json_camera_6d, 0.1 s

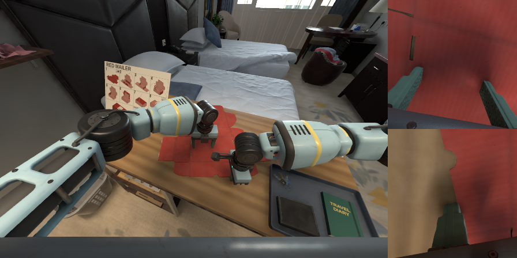R 157 199 522, 1 69 72, 0 -72 69, 0. L 45 80 630, 0 68 73, 100 0 0, 80. Base. Head 0 47. Camera 529, 0 -69 -73
{"right": {"position": [0.157, 0.199, 0.522], "rotation": [-1.000, 0.007, 0.008, 0.001, -0.720, 0.694], "gripper": 0.000}, "left": {"position": [0.045, 0.080, 0.630], "rotation": [-0.004, -0.731, 0.682, 1.000, -0.003, 0.003], "gripper": 0.080}, "base": [0.000, 0.000, 0.000], "head": [0.000, 0.819]}

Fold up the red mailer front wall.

{"right": {"position": [0.156, 0.192, 0.525], "rotation": [-1.000, 0.000, 0.001, 0.001, -0.750, 0.662], "gripper": 0.000}, "left": {"position": [0.044, 0.092, 0.643], "rotation": [-0.003, -0.727, 0.687, 1.000, -0.005, -0.001], "gripper": 0.080}, "base": [0.000, 0.000, 0.000], "head": [0.000, 0.819]}
